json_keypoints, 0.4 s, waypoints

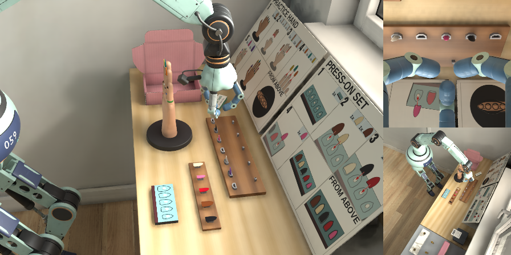R 604 78 119, 8 2 -100, 28 96 5, 18, tips 0 -17 133, 15 8 133, -15 9 132. Camera 586 -786 747, -5 78 -62, 100 8 2
{"arm": {"points": [593.9, 75.0, 238.6, 598.5, 59.7, 118.1, 609.1, 96.3, 119.9], "thumb": [0.0, -17.0, 132.7], "index": [14.7, 8.1, 132.9], "middle": [-15.0, 8.7, 132.3]}}

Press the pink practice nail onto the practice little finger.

{"arm": {"points": [600.6, 76.5, 159.3, 604.4, 59.9, 39.0, 615.3, 96.2, 40.3], "index": [14.8, 8.1, 132.8], "middle": [-15.4, 8.3, 132.9]}}
